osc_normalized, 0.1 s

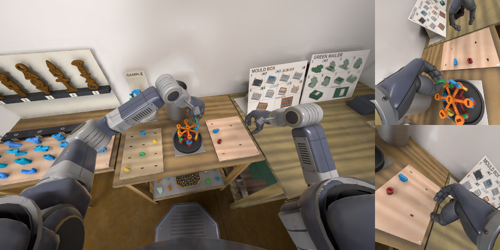R 454 -329 112, 0 0 -100, 99 13 0, 33, tips 15 23 124, 24 71 125, 7 71 125, -10 40 66, -21 39 60. L 494 -63 153, -1 0 -100, -61 79 0, 3, tips 15 -37 124, 24 -55 125, 7 -55 125, -10 -42 56, -22 -42 51. Base. Head -3 52. Camera 109 -5 594, 62 -3 -79, -5 -100 0

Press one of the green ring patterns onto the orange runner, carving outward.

[0.000, 0.000, 0.000, 0.000, 0.000, 0.000, 0.32, 0.000, 0.000, 0.000, 0.000, 0.000, 0.000, 0.000, 0.000, 0.000, 0.000, 0.000, 0.000, 0.000, 0.000, 0.000, -0.001, 0.000, -0.017, 0.000, 0.000, 0.000, 1.00, 0.000, 0.000, 0.000, 0.000, 0.000, 0.000, 0.000, 0.000, 0.000, 0.000, 0.000, 0.000, 0.000, 0.000, 0.000, 0.000, 0.000, 0.000, 0.000, 0.000]
